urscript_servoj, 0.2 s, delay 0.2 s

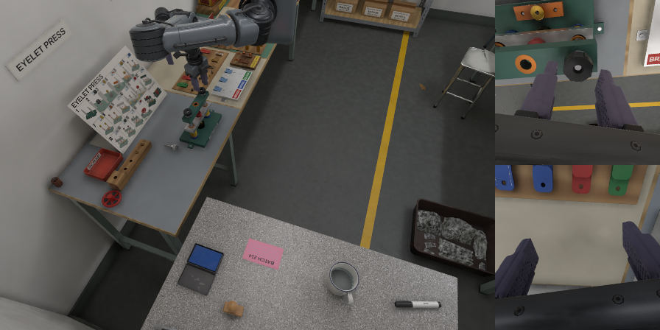R joints 18 -7 -7 91 -13 -111 21, 516 -138 935, 0 0 -100, 0 100 0, 94. L joints 102 37 -116 138 -71 -7 -22, 294 163 1016, -1 1 -100, -50 -87 0, 43. Torso joints 514. Base. Camera -63 1172 1919, 9 -55 -83, -99 -12 -4
servoj([0.3172, -0.1254, -0.1172, 1.5949, -0.2308, -1.9344, 0.3670]) # right
rq_move(0) # right
servoj([1.7748, 0.6385, -2.0256, 2.4104, -1.2319, -0.1188, -0.3775]) # left
rq_move(138) # left
set_torso([0.514])
set_base([0.000, 0.000, 0.0000])

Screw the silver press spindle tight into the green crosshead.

servoj([0.3174, -0.1258, -0.1178, 1.5954, -0.2305, -1.9353, 0.3675]) # right
servoj([1.8077, 0.6510, -1.9841, 2.3991, -1.2572, 0.0032, -0.1110]) # left
set_base([0.000, 0.000, -0.0002])
